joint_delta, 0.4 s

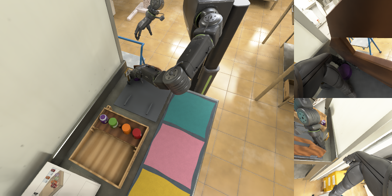R joints 138 12 -139 140 45 -43 124, 378 -29 222, 0 0 -100, 92 39 0, 81, tips 13 -10 103, 18 89 104, 3 90 105, -11 90 102, -24 88 86. L joints 71 56 -110 108 58 -24 18, 443 157 22, -5 -4 -100, -64 77 0, 81, tips 12 7 104, 20 -87 105, 6 -88 105, -9 -34 55, -18 -33 50. Torso joints 843. Base. Camera 381 839 857, 0 -53 -85, -100 5 -3

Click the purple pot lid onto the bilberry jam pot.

L500493502495501498502489t500494501i500509501m500507500r500500499l500500500 B500500500
